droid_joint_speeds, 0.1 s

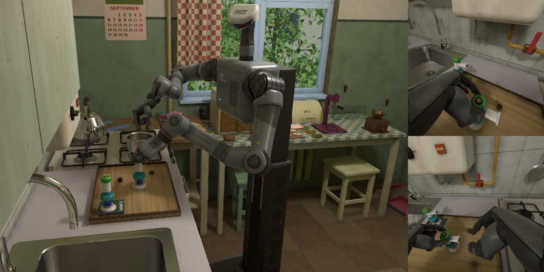R joints 24 77 -41 144 38 -59 115, 480 -112 231, 7 62 -78, 91 -35 -20, 7, tips 17 30 123, 25 62 125, 6 44 74, -13 40 67. L joints 16 26 -46 119 -3 -76 106, 536 18 142, 25 -57 -79, -83 -54 12, 16, tips 17 -24 123, 25 -68 124, 6 -45 63, -14 -43 56. Torso joints 808. Camera 864 1374 726, -39 -86 -33, -91 41 2

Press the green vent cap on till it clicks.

[-0.02, 0.02, 0.01, 0.03, -0.02, 0.00, 0.02, 0.93, 0.000, 0.000, 0.000, 0.000, 0.000, 0.000, 0.000, 0.000, 0.000, 0.000, 0.000, 0.000, 0.00, 0.00, 0.03, 0.08, 0.02, -0.08, -0.02, 0.98, -0.024, 0.200, 0.080, 0.010, -0.190, 0.090, 0.000, 0.000, 0.000, 0.000, 0.000, 0.000, 0.001]
